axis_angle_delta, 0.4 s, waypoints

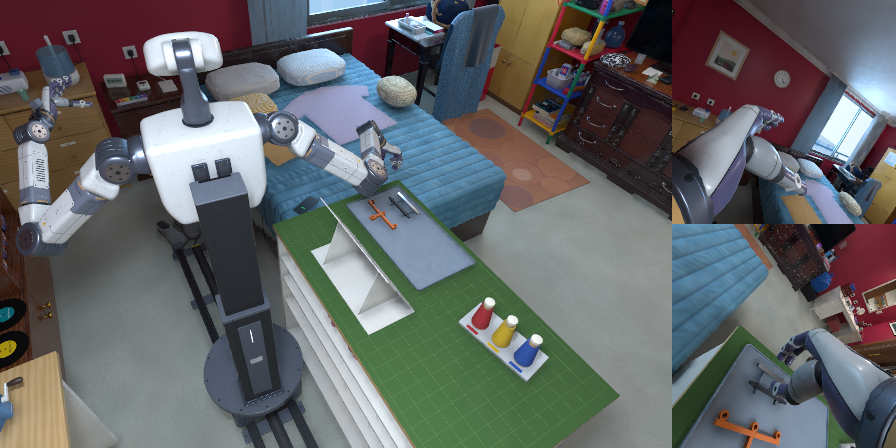R 238 -738 156, -25 -2 -97, 9 -100 0, 33, tips 15 23 124, 24 71 125, 6 71 125, -9 40 66, -21 39 59. L 523 319 557, 47 -87 -16, -83 -37 -42, 96, tips 15 12 123, 21 -106 124, 4 -106 125, -13 -107 122, -28 -104 102. Base. Camera -990 74 1276, 64 -30 -71, -39 -92 3

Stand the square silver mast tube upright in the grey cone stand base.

right position: -3.8 -5.1 -10.4; rotation: -0.12 0.99 0.07 14.4; gripper: 3.4; thumb: 0.0 -0.1 0.0; index: 0.0 0.0 0.0; middle: 0.0 0.0 0.0; ring: 0.0 0.0 0.0; little: 0.0 0.0 0.0
left position: 0.0 0.0 0.0
base: 0.0 0.0 0.0
